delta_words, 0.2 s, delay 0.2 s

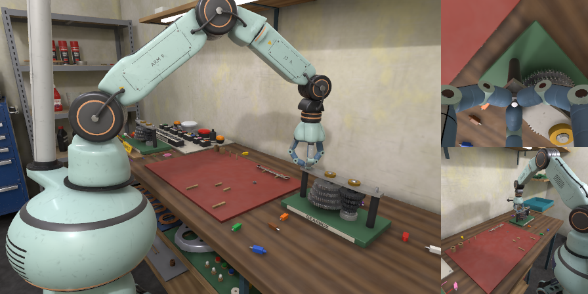R 278 317 799, 1 100 0, 79 0 -61, 8, tips 0 -12 132, 11 6 131, -11 6 132. Base. Camera 1246, 0 30 95, 100 -1 0

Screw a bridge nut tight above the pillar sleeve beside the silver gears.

R down 1 away 1 tipaway 1 cw 49 close 8t500504498i495497496m506497497 B500500500
